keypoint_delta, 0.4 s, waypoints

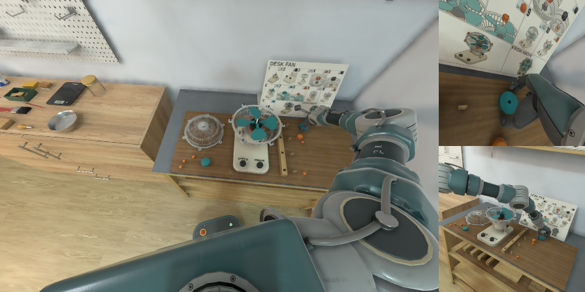R 502 699 533, 1 100 0, 60 -1 80, 68, tips 15 6 124, 24 88 126, 6 88 125, -10 40 66, -21 39 60. Base. Head -14 60. Camera 725, 0 87 49, 100 0 0

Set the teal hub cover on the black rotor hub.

R500504500497501497502500505t500500500i500500500m500500500r500500500l501500500 B500500500
